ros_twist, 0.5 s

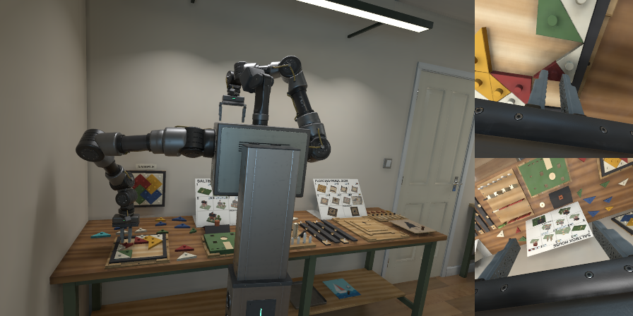R 381 66 1452, 0 0 -100, 0 100 0, 110. L 251 548 851, 0 0 -100, -7 100 0, 19. Base. Camera -903 260 1434, 97 -18 -14, -17 -98 8

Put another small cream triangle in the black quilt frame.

right_twist: {linear: {x: 0.000, y: 0.000, z: 0.000}, angular: {x: 0.00, y: 0.00, z: 0.00}}
right_gripper: {position: 0.110}
left_twist: {linear: {x: 0.136, y: 0.047, z: 0.029}, angular: {x: 0.00, y: 0.00, z: -0.10}}
left_gripper: {position: 0.019}
cmd_vel: {linear: {x: 0.000, y: 0.000}, angular: {z: 0.000}}
